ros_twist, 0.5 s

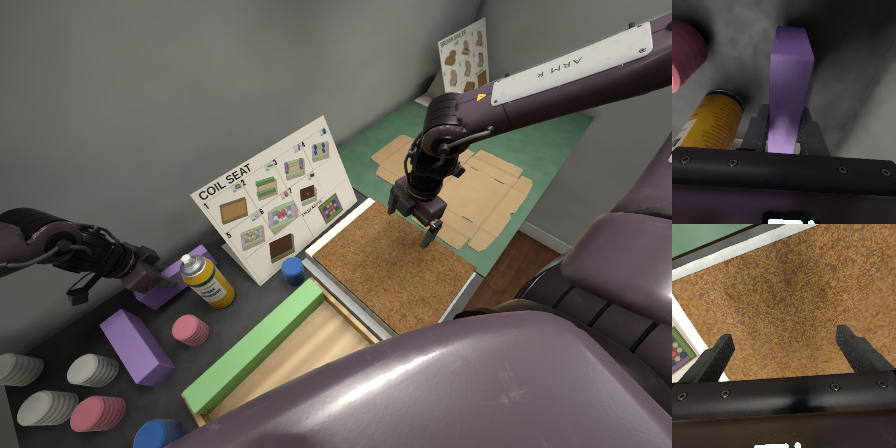R 385 -350 174, 0 0 -100, -99 -13 0, 110. L 549 227 88, 9 -23 -97, 93 37 0, 29. Base. Head -25 54. Camera 124 -32 691, 53 -25 -81, -43 -90 0

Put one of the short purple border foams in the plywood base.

right_twist: {linear: {x: -0.001, y: 0.000, z: 0.000}, angular: {x: 0.00, y: 0.00, z: 0.00}}
right_gripper: {position: 0.110}
left_twist: {linear: {x: 0.000, y: 0.001, z: 0.233}, angular: {x: 0.00, y: -0.01, z: 0.00}}
left_gripper: {position: 0.024}
cmd_vel: {linear: {x: 0.000, y: 0.000}, angular: {z: 0.000}}
head: {pan: 0.00, tilt: 0.00}
